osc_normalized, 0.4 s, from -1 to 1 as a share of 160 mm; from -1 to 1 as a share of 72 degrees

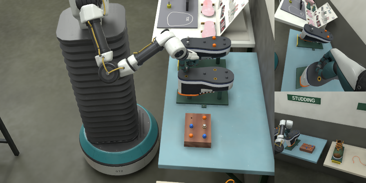R 436 -294 181, -1 0 -100, 70 71 -1, 3, tips 15 34 124, 16 60 125, 7 44 71, -10 40 63, -21 40 56. Base. Camera 264 -1600 1338, -4 71 -70, 100 -2 -8

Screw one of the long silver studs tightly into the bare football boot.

[-0.001, -0.002, 0.000, -0.002, -0.005, -0.577, 1.00, 0.000, 0.008, -0.002, 0.002, -0.011, -0.001, 0.000, 0.001, -0.018, 0.000, -0.001, -0.018, 0.005, 0.007, -0.011, 0.000, 0.000, 0.000]
